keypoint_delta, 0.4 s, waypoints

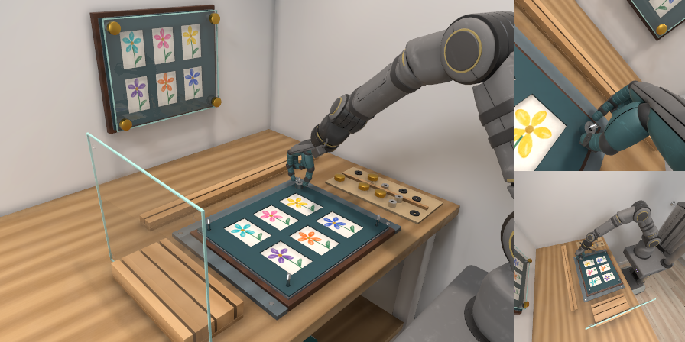R 109 468 881, 0 100 0, -69 0 73, 14, tips 13 20 104, 13 56 106, 6 37 55. Base. Camera 511, 1 45 89, 100 -2 0

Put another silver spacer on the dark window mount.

R539476496510498497498500497t500499500i500503500m500500506 B500500500
